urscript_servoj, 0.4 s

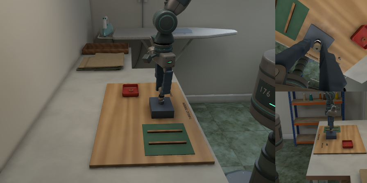R joints 13 43 102 0 33 165, 572 -129 109, 1 -1 -100, 3 -100 1, 31. Torso joints 253. Camera 874 569 472, -26 -86 -45, -96 29 -1
servoj([0.2329, 0.7565, 1.7877, -0.0049, 0.5826, 2.8831])
rq_move(166)
set_torso([0.253])

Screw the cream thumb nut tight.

servoj([0.2284, 0.7693, 1.7551, 0.0093, 0.6057, 2.1785])
